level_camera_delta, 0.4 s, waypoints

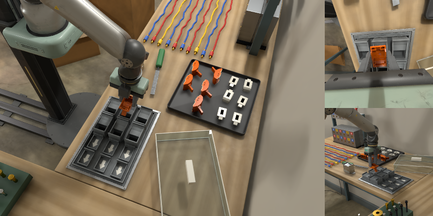R -102 728 540, -13 99 4, 93 13 -34, 35. Base. Camera 814, 1 82 57, 100 -2 0

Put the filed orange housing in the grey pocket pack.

R500528500498499501495
